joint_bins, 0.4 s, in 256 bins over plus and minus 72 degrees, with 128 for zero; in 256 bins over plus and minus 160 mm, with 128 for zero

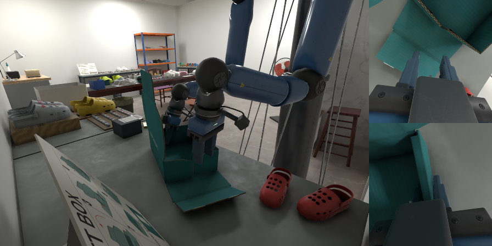R joints -16 1 88 -6 -68 16, 504 -118 27, 36 0 -93, 1 -100 0, 14. L joints 5 5 102 10 -106 -64, 465 212 120, 3 -17 -99, -88 -47 6, 39. Torso joints 779. Base. Camera 654 641 387, -29 -89 -34, -95 32 -4

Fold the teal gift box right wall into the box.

128 128 128 128 128 128 25 153 127 124 142 137 151 44 128 128 128 128
